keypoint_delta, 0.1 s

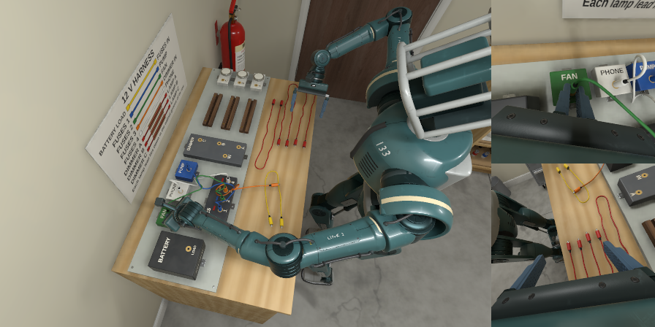R 257 869 791, -17 79 -60, -96 2 30, 110. L -256 952 380, -51 80 33, 54 0 84, 13. Base. Camera 1019, 1 85 53, 100 -1 0

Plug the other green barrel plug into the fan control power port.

R497500500502500500502501500 L499511500498504488511504509 B500500500
